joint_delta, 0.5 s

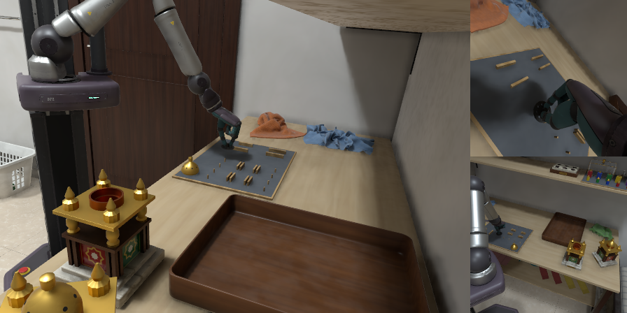R joints -72 52 -9 99 -14 -8 23, 296 510 73, 0 0 -100, 51 86 0, 1, tips 15 34 124, 16 56 126, 6 45 63, -10 43 56, -22 41 51. Torso joints 734. Camera 1263 -113 472, -77 52 -37, 53 84 8

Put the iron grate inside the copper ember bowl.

R617406495603484488497499t501509498i502491497m500500500r500500500l501499500
